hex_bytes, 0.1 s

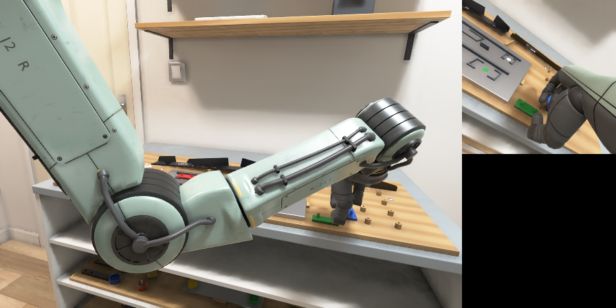R 234 273 511, -1 99 13, 31 -12 94, 12, tips 22 34 129, 23 78 130, 8 53 90, -13 48 80. Base. Camera 312, 1 27 96, 100 -3 0

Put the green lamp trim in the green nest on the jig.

83E812853800800800E4D800800800800800800800800800800800800800800800
